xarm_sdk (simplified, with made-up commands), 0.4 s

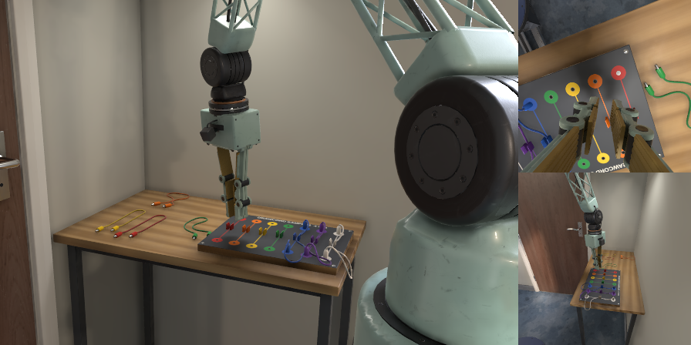R 510 -523 894, -6 -10 -99, 89 -46 0, 20. Base. Camera 85 531 1284, 32 -91 -25, -94 -34 3
arm.set_servo_cartesian([510.0, -523.1, 894.3, -179.7, 6.5, 62.6])
arm.set_gripper_position(95)
base.move(0.0, 0.0, 0.0)

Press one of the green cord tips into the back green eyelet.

arm.set_servo_cartesian([583.2, -544.3, 887.1, -179.9, 4.2, 92.5])
base.move(0.0, -0.2, 0.0)
